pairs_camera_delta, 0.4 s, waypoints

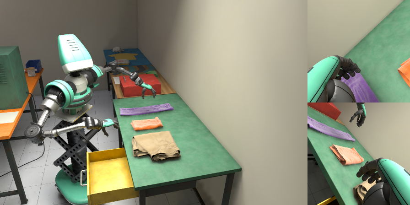R -297 196 1680, 27 72 65, 59 -65 48, 66, tips 15 6 124, 21 87 126, 4 87 125, -13 88 121, -27 89 109. L -44 -47 2082, 8 90 43, -99 11 -5, 76, tips 15 -1 125, 21 -92 126, 4 -92 126, -12 -92 122, -27 -92 108. Base. Camera 1841, 1 -90 -43

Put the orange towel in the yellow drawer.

R: position x=+112 y=-55 z=+104 rotation rx=-8.6 ry=-13.0 rz=-10.0 grip=-1 thumb thumb_x=+0 thumb_y=+0 thumb_z=+0 index index_x=+0 index_y=+0 index_z=+0 middle middle_x=+0 middle_y=+0 middle_z=+0 ring ring_x=+0 ring_y=+0 ring_z=+0 little little_x=+0 little_y=+1 little_z=+0 | L: position x=-7 y=+10 z=+50 rotation rx=+0.1 ry=-4.6 rz=+0.1 grip=-1 thumb thumb_x=+0 thumb_y=+0 thumb_z=+0 index index_x=+0 index_y=+0 index_z=+0 middle middle_x=+0 middle_y=+0 middle_z=+0 ring ring_x=+0 ring_y=+0 ring_z=+0 little little_x=+0 little_y=-2 little_z=-1 | base forward=+0 left=+0 turn_left=+0.0
